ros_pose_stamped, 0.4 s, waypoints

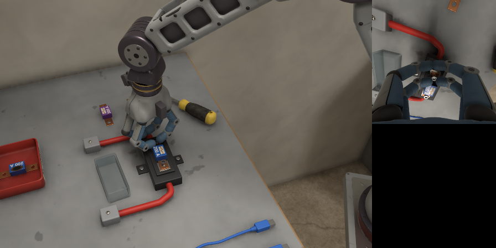R 861 -31 40, 1 0 -100, -60 -80 -1, 0, tips 18 -8 130, 18 5 130, -18 10 130, -18 -11 130. Base. Camera 643 572 715, 16 -69 -70, -97 -23 0
pose: {position: {x: 0.8606, y: -0.0306, z: 0.0396}, orientation: {x: -0.948, y: 0.319, z: -0.002, w: 0.003}}
gripper: {position: 0.0000}
thumb: {thumb_x: 0.0181, thumb_y: -0.0083, thumb_z: 0.1299}
index: {index_x: 0.0184, index_y: 0.0048, index_z: 0.1299}
middle: {middle_x: -0.0184, middle_y: 0.0104, middle_z: 0.1303}
ring: {ring_x: -0.0184, ring_y: -0.0106, ring_z: 0.1303}
base: {forward: 0.0000, left: 0.0000, turn_left: 0.000}

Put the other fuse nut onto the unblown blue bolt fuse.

pose: {position: {x: 0.8573, y: -0.0343, z: 0.0371}, orientation: {x: -0.903, y: 0.429, z: -0.002, w: 0.003}}
thumb: {thumb_x: 0.0181, thumb_y: -0.0065, thumb_z: 0.1292}
index: {index_x: 0.0184, index_y: 0.0018, index_z: 0.1289}
middle: {middle_x: -0.0184, middle_y: 0.0076, middle_z: 0.1292}
ring: {ring_x: -0.0184, ring_y: -0.0083, ring_z: 0.1293}
base: {forward: 0.0000, left: 0.0002, turn_left: 0.000}
